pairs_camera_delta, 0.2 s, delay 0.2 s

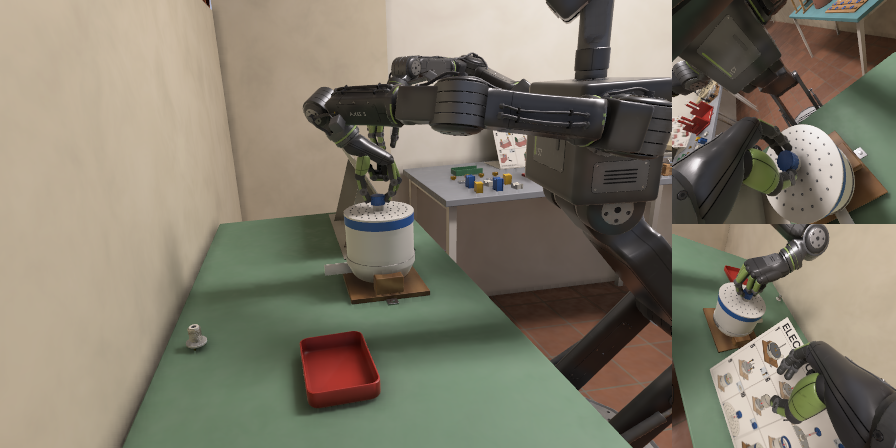R 140 -218 1242, 7 95 30, -74 25 -62, 32, tips 15 23 124, 23 70 125, 6 70 125, -10 40 66, -22 39 59. L 90 -61 989, 6 95 31, -99 9 -7, 27, tips 15 -26 125, 24 -68 126, 6 -70 125, -10 -40 66, -22 -39 60. Base. Camera 457, -7 -95 -31

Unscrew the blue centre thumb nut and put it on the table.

R: position x=+1 y=+1 z=-1 rotation rx=+0.1 ry=+0.0 rz=+0.0 grip=+1 thumb thumb_x=+0 thumb_y=+0 thumb_z=+0 index index_x=+0 index_y=+0 index_z=+0 middle middle_x=+0 middle_y=+0 middle_z=+0 ring ring_x=+0 ring_y=+0 ring_z=+0 little little_x=+0 little_y=+0 little_z=-1 | L: position x=+0 y=+0 z=-1 rotation rx=-1.4 ry=-15.9 rz=-5.3 grip=-18 thumb thumb_x=+1 thumb_y=-15 thumb_z=-4 index index_x=-1 index_y=+7 index_z=-2 middle middle_x=+0 middle_y=+7 middle_z=-2 ring ring_x=+0 ring_y=+0 ring_z=-5 little little_x=+1 little_y=-1 little_z=-3 | base forward=+0 left=+0 turn_left=+0.0
